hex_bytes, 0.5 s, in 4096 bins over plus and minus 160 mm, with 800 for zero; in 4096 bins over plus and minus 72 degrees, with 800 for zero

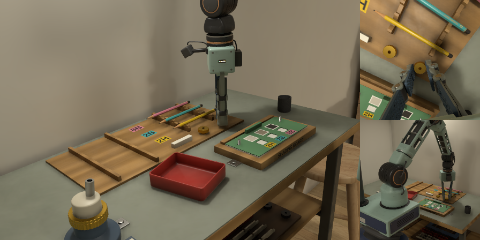R 86 364 883, 1 100 0, 1 0 100, 26. Base. Camera 396, -2 39 92, 100 6 0

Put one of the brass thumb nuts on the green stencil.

7F37E67357FF800772E5B800800800
